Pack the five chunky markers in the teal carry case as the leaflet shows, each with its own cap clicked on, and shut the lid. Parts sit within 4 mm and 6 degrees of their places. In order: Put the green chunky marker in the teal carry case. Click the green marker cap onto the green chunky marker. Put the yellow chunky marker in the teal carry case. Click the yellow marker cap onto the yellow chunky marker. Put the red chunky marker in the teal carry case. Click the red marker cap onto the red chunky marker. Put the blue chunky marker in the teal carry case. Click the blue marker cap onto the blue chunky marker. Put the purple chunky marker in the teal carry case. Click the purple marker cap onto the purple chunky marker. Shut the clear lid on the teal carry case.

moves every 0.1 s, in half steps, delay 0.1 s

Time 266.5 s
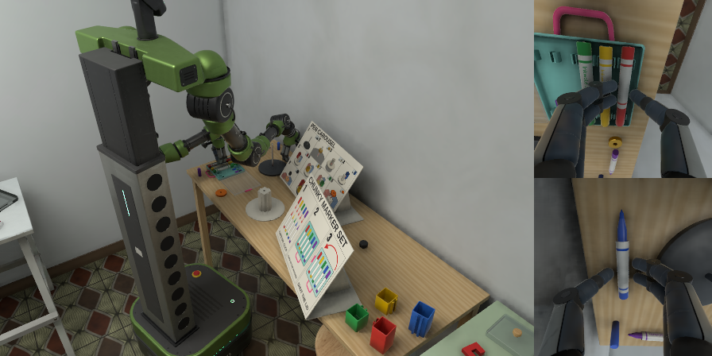C534 R521788717500600500423500436025t500478645i512521647m488521646e472725627 L432784712498600503447496585017t500518645i512484646m488484646e368742653

L536438550500518500500i500499500m500498500
Rt500504501i500495500m500496501 L567452592497536499500t500501500
Rt500504500i500495500m500496500 L594470627497548499500i500498500
Rt500504500i500495500m500496500 L606480646497554499500i500499501
Rt500505500i500495500m500495500 L609484651499556498500t500501501i500499501
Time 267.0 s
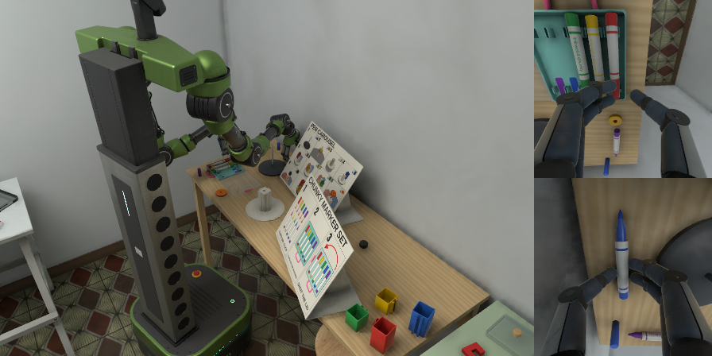C534 R521788717500600500423500436015t500483646i512515647m488516647e472725627 L440776723499600502459498591019t500519645i512483646m488482646e378741660

Rt500501500i500499500m500499500 L608486649499558498500
Rt500505498i500496498m500497499 L602486639498554497500
Rt500510496i500492497m500493497 L591488624498548497500
Rt500513494i500490496m500491496 L575490604499540496500
L559492581501530497500
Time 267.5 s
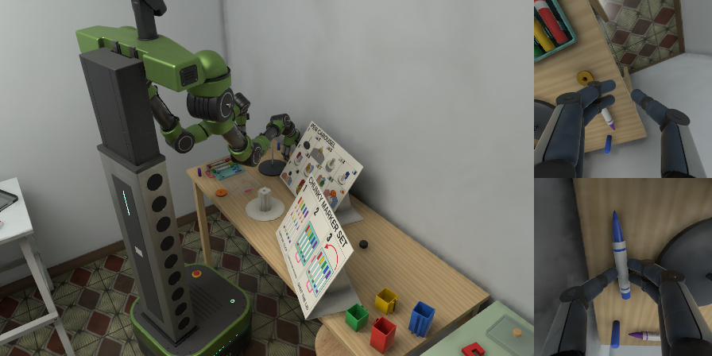C534 R521788717500600500423500436011t500485645i512513647m488514647e472725627 L461774750499600499495501600021t500520646i512482647m488482646e398734678

Rt500512495i500489496m500490496 L536494550501520497500
L520496525
hold
L503498501502502499500
hold
